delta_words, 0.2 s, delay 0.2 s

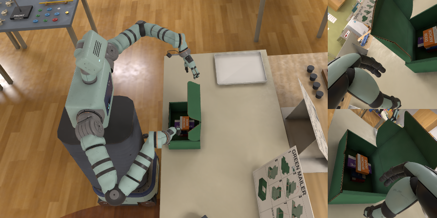R -101 1356 809, 9 99 10, 63 -13 77, 55, tips 13 5 104, 18 73 106, 3 73 105. L 12 1315 1193, 3 100 -5, -63 6 78, 55, tips 13 -5 105, 18 -73 105, 4 -73 106. Base. Camera 1519, -9 80 59, 99 11 0

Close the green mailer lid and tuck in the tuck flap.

R right 46 up 30 near 71 tipnear 2 cw 2 tipleft 2 close 1t500500500i500500500m500500500 L right 40 up 5 near 23 tipaway 2 ccw 7 tipleft 2 close 1t500500500i500500500m500500500 B500500500
